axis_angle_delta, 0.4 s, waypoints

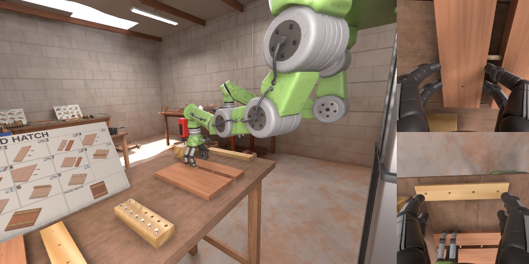R 528 -236 122, 0 0 -100, -100 1 0, 126, tips 18 -74 147, 18 74 147, -18 74 147, -18 -74 147. L 583 -12 16, -3 -1 -100, 0 100 -1, 68, tips 18 42 143, 18 -42 144, -18 -42 144, -18 41 144. Base. Camera -12 627 364, 65 -73 -21, -75 -66 -6

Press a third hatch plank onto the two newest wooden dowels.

right position: 0.0 0.0 0.0; rotation: -0.99 0.16 -0.01 0.1; thumb: 0.0 0.0 0.0; index: 0.0 0.0 0.0; ring: 0.0 -0.1 0.0
left position: 0.0 0.3 0.0; rotation: -0.56 0.76 0.34 0.1; gripper: 5.3; thumb: 0.0 -2.0 -0.4; index: 0.0 2.9 -0.6; middle: 0.0 2.9 -0.6; ring: 0.0 -2.8 -0.6
base: 0.0 0.0 0.0
